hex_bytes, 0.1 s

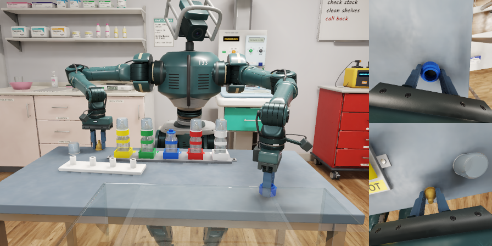R -350 337 1056, 0 100 0, -100 0 5, 26. L 234 340 684, 0 100 1, -44 1 -90, 44. Base. Camera 354, 0 22 98, 100 -1 0

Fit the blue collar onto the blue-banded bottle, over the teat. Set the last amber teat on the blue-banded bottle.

800800800800800800CEC800800800800800800A89800800800
